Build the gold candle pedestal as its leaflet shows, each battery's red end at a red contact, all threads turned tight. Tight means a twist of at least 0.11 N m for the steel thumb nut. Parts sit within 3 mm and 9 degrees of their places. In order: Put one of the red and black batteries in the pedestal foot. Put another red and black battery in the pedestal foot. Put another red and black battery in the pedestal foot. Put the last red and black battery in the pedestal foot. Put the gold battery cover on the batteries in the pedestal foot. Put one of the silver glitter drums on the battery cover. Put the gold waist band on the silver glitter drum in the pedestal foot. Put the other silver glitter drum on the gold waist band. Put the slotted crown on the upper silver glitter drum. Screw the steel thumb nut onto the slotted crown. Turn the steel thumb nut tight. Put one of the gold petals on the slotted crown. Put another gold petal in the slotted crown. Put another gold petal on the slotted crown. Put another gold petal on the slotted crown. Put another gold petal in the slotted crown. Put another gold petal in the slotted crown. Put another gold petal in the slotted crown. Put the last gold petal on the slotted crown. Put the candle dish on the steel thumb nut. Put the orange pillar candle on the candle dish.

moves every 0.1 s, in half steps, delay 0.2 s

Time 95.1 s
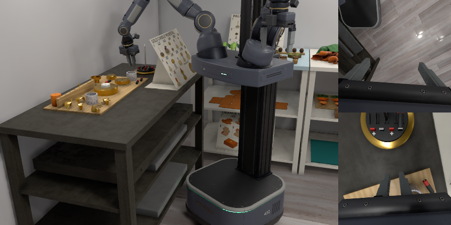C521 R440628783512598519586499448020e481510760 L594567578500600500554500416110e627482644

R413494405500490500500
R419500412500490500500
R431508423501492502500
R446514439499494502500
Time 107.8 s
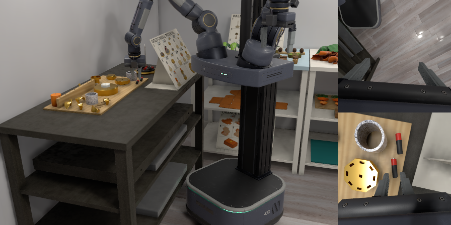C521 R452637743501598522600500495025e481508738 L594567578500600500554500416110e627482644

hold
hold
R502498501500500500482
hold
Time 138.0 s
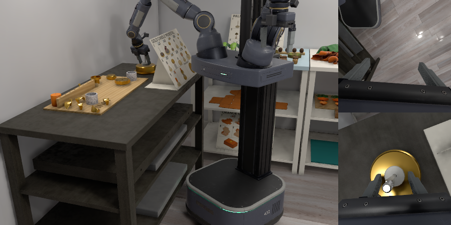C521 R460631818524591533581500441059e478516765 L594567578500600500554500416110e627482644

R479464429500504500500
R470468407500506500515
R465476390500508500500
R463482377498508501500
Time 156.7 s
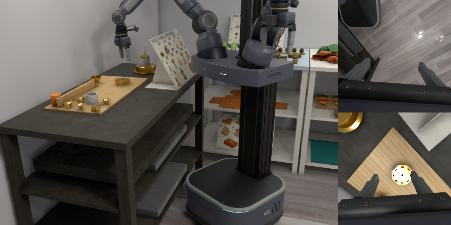C521 R436611752507600506552501414073e489499745 L594567578500600500554500416110e627482644

R456510375490502516500
R456510375489502514500
R457512377491502513500
R456512373492502515500
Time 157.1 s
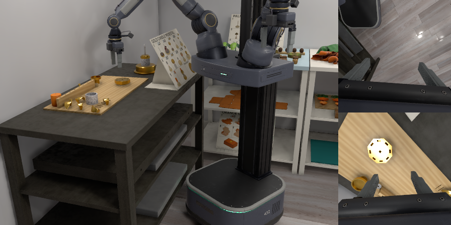C521 R426614726497600500550502414073e486502735 L594567578500600500554500416110e627482644

R457510377492502515500
R456510375489502514500
R457512379489502514500
R457514379490502516500
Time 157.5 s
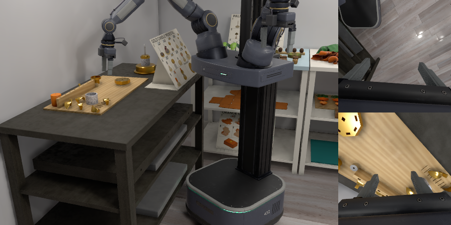C521 R417617700487599495549502413073e483508722 L594567578500600500554500416110e627482644

R460518389492502515500
R464522402491502513500
R474522426492502509500
R482518453495502506500
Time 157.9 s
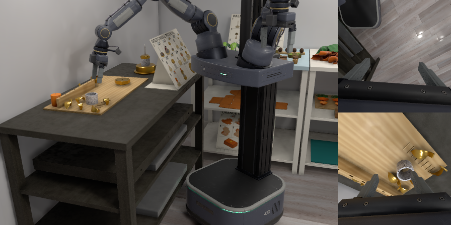C521 R408620675478597489547501412073e481518710 L594567578500600500554500416110e627482644

R491512476497500505500
hold
R500500500
hold
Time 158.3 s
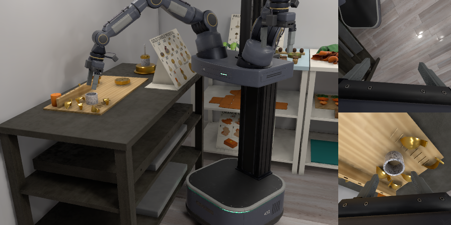C521 R405624666474596486546500411073e480526704 L594567578500600500554500416110e627482644

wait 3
R499498504
hold
R501498504
hold
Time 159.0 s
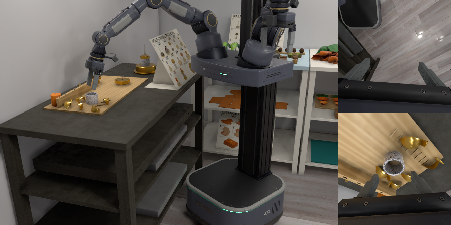C521 R404624666474595486547500412073e480526704 L594567578500600500554500416110e627482644

hold
R501512502
R501526502
R501542502
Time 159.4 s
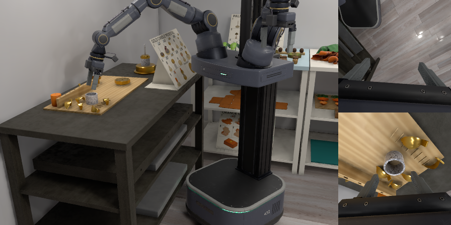C521 R404624666474595486547500412073e480526704 L594567578500600500554500416110e627482644

R502548501
R502546501
R501534502
R501518502
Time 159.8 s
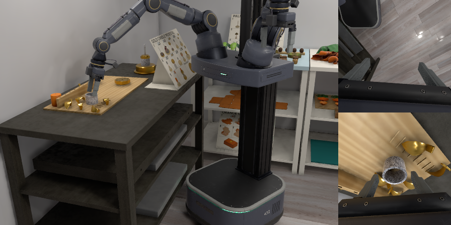C521 R405633666474596486547500412073e478531703 L594567578500600500554500416110e627482644

hold
hold
R502498501500500500476
hold
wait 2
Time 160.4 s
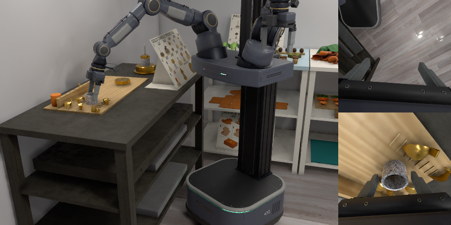C521 R405637666474595486547500412073e477534702 L594567578500600500554500416110e627482644

hold
hold
hold
hold
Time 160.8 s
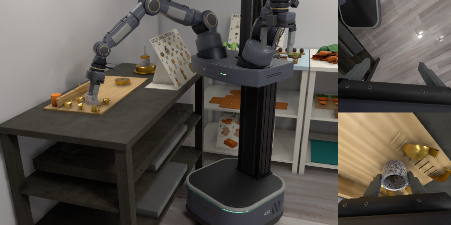C521 R405637666474595486547500412057e477534702 L594567578500600500554500416110e627482644

R501490502
R501480504
R505462511
R509446524500502500500
R516434545e521436523
R524430566500504500500
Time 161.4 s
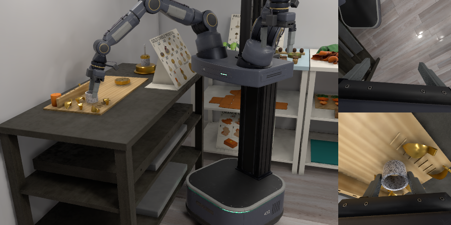C521 R405633667474595486547500412057e478530703 L594567578500600500554500416110e627482644

R532436584500504500500
R539444601500504500500
R542456613499504498500
R543464616499506498500
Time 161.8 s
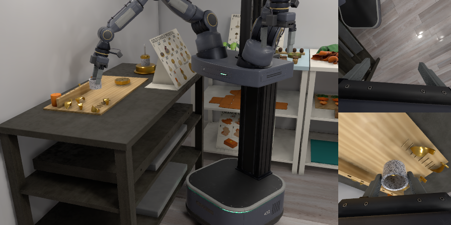C521 R409619679473595487544500410057e483515711 L594567578500600500554500416110e627482644

R542468619502506499500
R543466616502506499500
R543466616
R544466618500504500500
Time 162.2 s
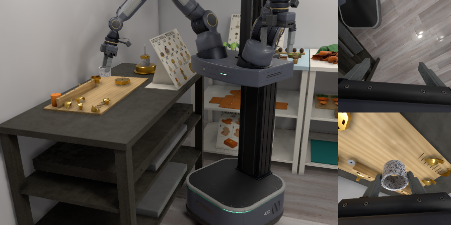C521 R418611703473595487541500409057e489501727 L594567578500600500554500416110e627482644

R543468614500506500500
R541466615500506500500
R544466618499506498500
R543468616
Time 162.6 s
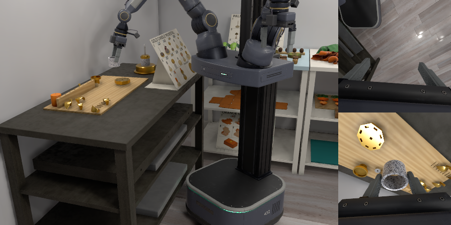C521 R427604727472595489538500407057e497492743 L594567578500600500554500416110e627482644

R544466618502504499500
R543466616502506499500
R543466614500506500500
R543466616500506500500
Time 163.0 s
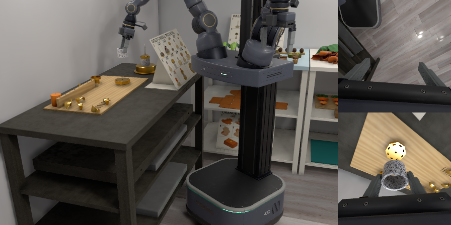C521 R436598752472595489535500406057e509487757 L594567578500600500554500416110e627482644

R544466618500506500500
R544468618502506499500
R542470617502506499500
R541474615500506500500
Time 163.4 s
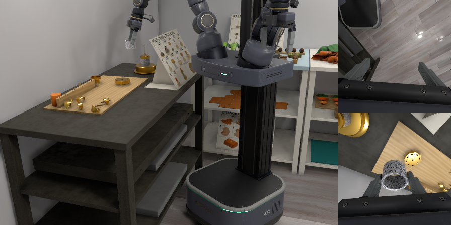C521 R445591775471595490531500405057e519484764 L594567578500600500554500416110e627482644

R543488614
R542504611500504500500
R535522594502504499500
R529530581502506499500
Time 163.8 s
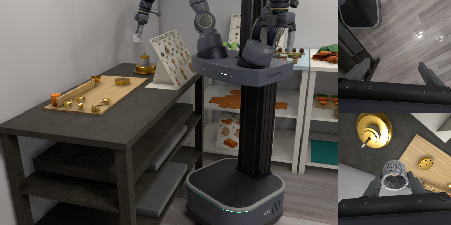C521 R453586800471595491527500404057e521484765 L594567578500600500554500416110e627482644

R522530558
R515522535
R508510514
R504502505
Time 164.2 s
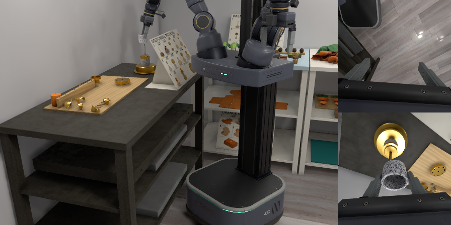C521 R459592817471596493524500403057e511489769 L594567578500600500554500416110e627482644

hold
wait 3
R501498498
hold
hold
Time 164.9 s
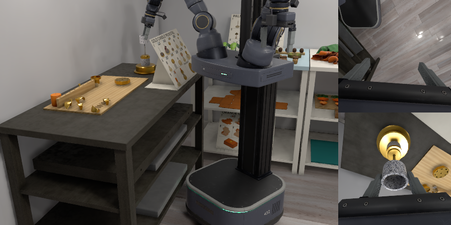C521 R460593818471596493524500403057e510490769 L594567578500600500554500416110e627482644

hold
R502502499
R502508499
R502518499
R502530499
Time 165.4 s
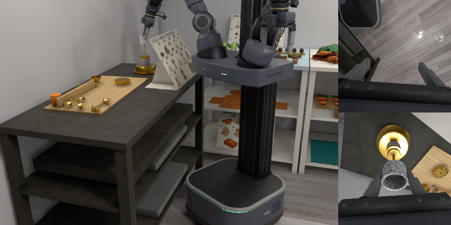C521 R460593818471596493524500403057e510490769 L594567578500600500554500416110e627482644

R502544499
R502554499
R500558500
R502556501
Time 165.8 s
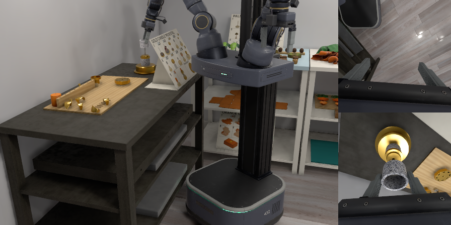C521 R460601818471596493524500403057e507492771 L594567578500600500554500416110e627482644

R502544501e472524511
R502532499
R502520499
R502512499
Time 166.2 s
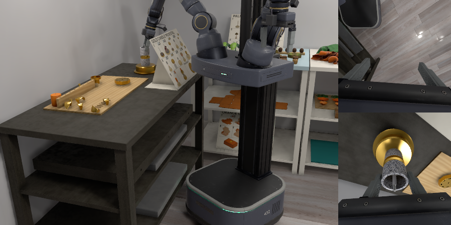C521 R460611818471596493524500403057e500498774 L594567578500600500554500416110e627482644

hold
hold
hold
R500502500500500500514
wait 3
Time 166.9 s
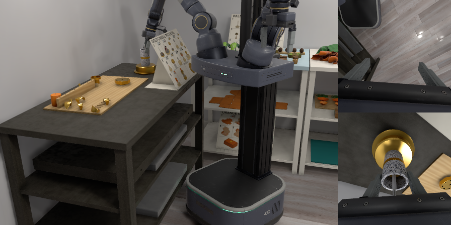C521 R460613818471595493524500403057e499499775 L594567578500600500554500416110e627482644

hold
hold
R502492499
R502486499
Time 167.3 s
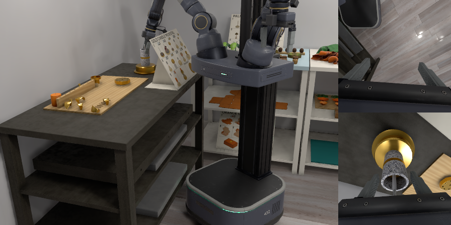C521 R460614818471596493524500403071e498499775 L594567578500600500554500416110e627482644

R499470498
R493454498499504498500
R486440494499506496500
R474432485498510494500
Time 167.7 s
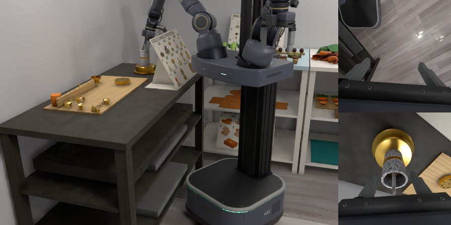C521 R460611818471596493524500403071e500498774 L594567578500600500554500416110e627482644

R468440470498514492500
R463458453497516490500
R463488434498518488526
R464516415498520488500
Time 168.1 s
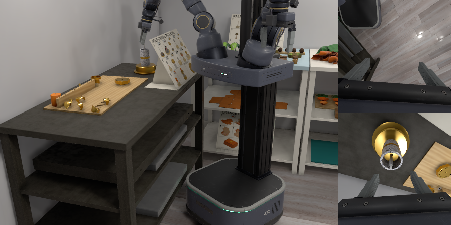C521 R455598815474596494517498401071e504492768 L594567578500600500554500416110e627482644

R468538401498520488500
R471550396499520490500
R472552394499520490500e457518446
R473550395499518490500e452522439
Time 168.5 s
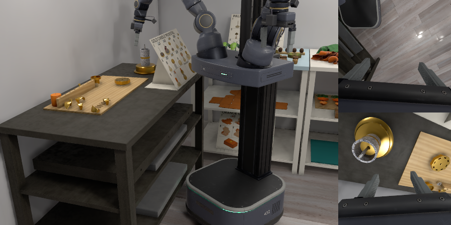C521 R446602795483598496502496400083e500492759 L594567578500600500554500416110e627482644

R471550396499518490500e451528435
R473552395499520490500
R471552398501520489500
R471552398501520489500
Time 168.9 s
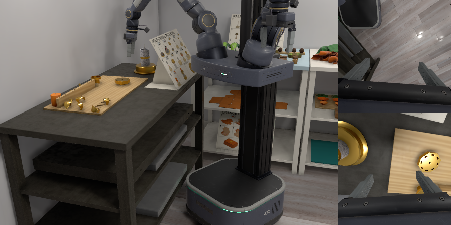C521 R441611776489599498490496401097e493496749 L594567578500600500554500416110e627482644

R474548408502518491500
R477544417500516492500
R482534439501512496500
R485526458499508496500
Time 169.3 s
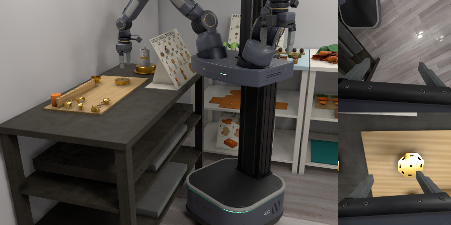C521 R435622755497600500475499403097e484505733 L594567578500600500554500416110e627482644

R493514477499504498500
R498506492
hold
hold
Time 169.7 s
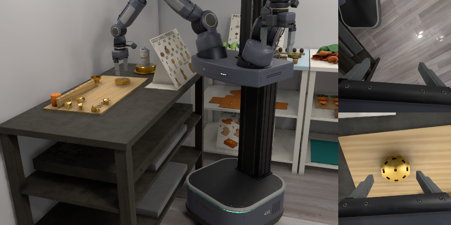C521 R431628745500600500469500405097e480511726 L594567578500600500554500416110e627482644

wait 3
R502498501
hold
hold
R501510502
R501524502
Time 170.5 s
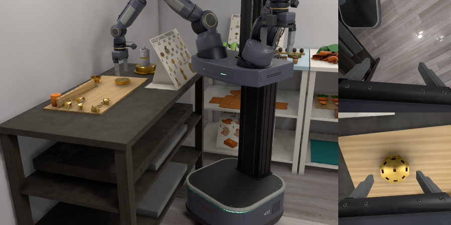C521 R431628745500600500469500405097e480511726 L594567578500600500554500416110e627482644

R502542501
R502550501
R502546501
R501532502
